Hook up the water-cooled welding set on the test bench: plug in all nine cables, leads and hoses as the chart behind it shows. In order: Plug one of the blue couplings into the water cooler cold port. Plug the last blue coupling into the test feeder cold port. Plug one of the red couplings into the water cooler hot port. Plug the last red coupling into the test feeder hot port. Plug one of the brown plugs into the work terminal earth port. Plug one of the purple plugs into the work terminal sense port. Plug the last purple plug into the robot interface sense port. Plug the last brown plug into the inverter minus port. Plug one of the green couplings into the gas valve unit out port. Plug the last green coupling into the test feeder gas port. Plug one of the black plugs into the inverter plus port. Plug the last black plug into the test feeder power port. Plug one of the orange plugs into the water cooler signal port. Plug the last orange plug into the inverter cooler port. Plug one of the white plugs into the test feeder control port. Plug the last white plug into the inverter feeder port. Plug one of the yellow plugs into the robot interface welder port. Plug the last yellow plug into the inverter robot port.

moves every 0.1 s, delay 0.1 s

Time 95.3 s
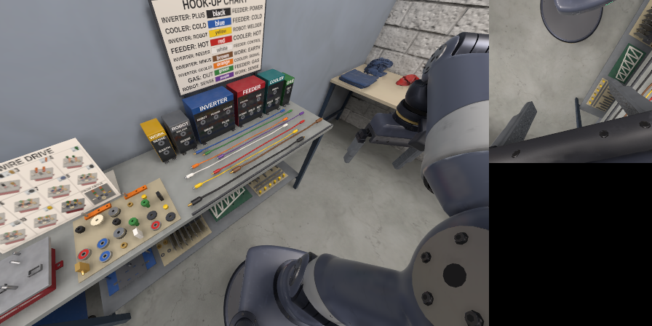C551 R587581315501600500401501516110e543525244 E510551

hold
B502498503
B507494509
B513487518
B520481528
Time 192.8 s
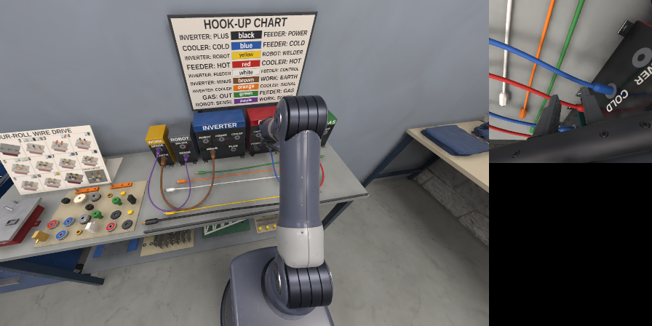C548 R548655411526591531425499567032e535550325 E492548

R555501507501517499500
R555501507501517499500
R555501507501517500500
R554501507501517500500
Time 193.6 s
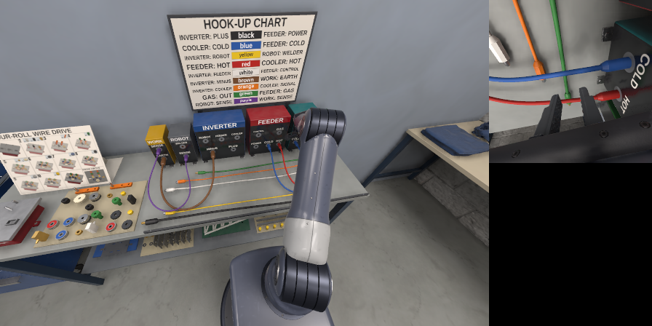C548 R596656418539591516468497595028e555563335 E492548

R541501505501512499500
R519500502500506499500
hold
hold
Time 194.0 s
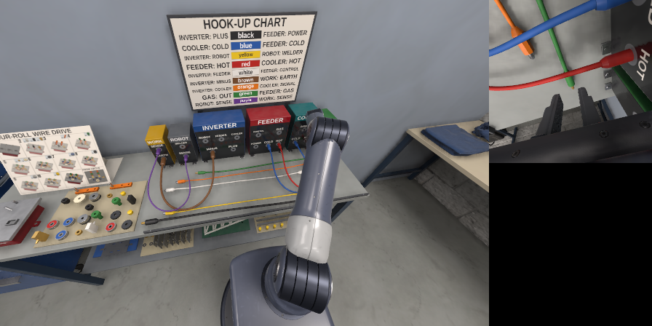C548 R609657420541591510483497599026e563572339 E492548

hold
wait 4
R499499499
hold
hold
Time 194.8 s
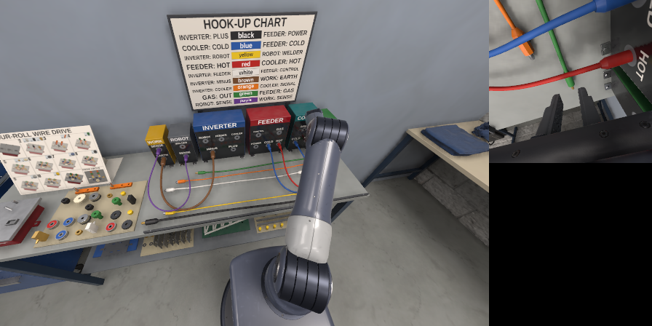C548 R609657420541591510483497598026e562572339 E492548

hold
R516507501499499500500
R530517503497499500500
R525525502
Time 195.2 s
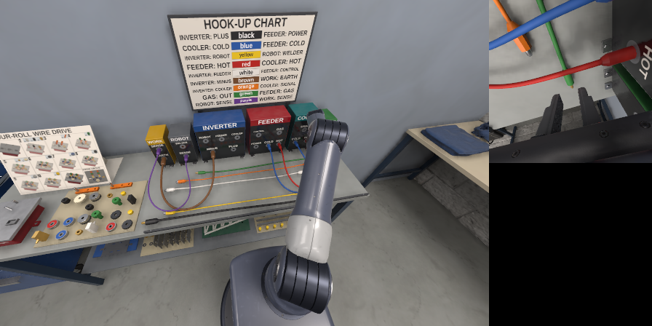C548 R614659421541591509482498598026e564574340 E492548

R511528500
R502528499500499499500
R501528499
R500521499
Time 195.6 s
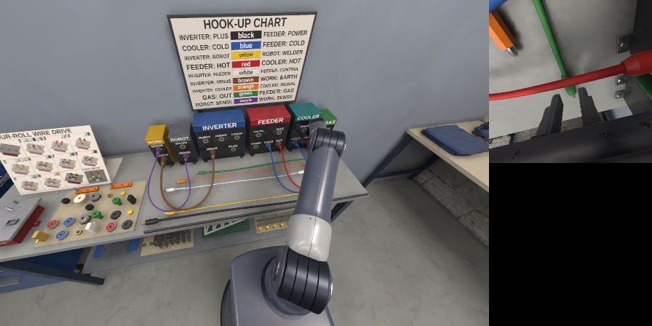C548 R618672421541591508481500598026e568585343 E492548

R500512499
R499504499
hold
hold
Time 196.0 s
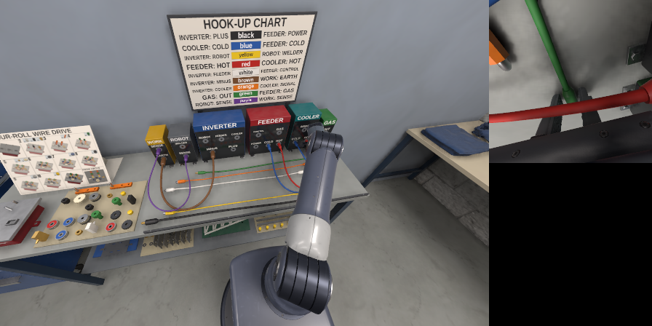C548 R618677421542591508481500598026e568588344 E492548

R500499499500500500474
hold
hold
hold
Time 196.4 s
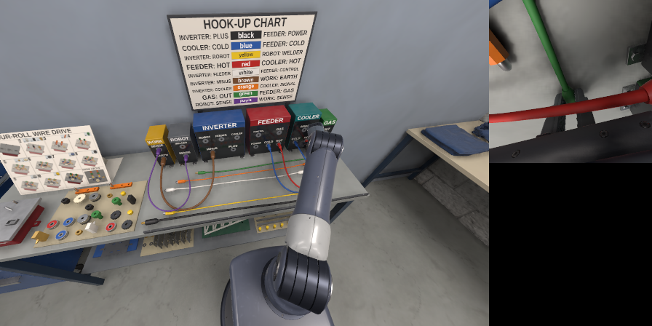C548 R618677421542591508481500598016e568588344 E492548

hold
hold
R504485494
R508473490500498500500
R510478488499492498500
